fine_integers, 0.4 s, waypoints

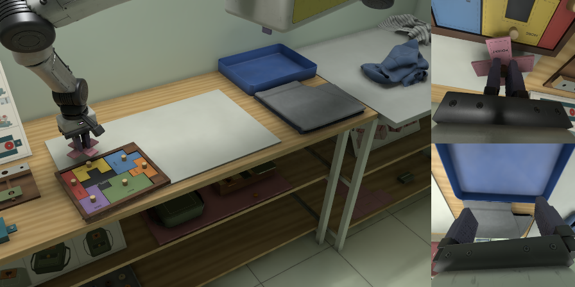R 351 -400 212, 0 0 -100, 0 -100 0, 94. L 394 401 71, 1 0 -100, 12 99 0, 12. Base. Camera -581 831 826, 57 -56 -60, -70 -71 1
35072,-40031,21154,31415,6,3,9400,39367,40145,7068,1823,31311,-25,1225,0,0,0

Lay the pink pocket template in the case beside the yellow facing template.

35070,-40015,21151,31405,6,3,9400,30125,42067,6983,6411,30735,34,27,-2,2,3
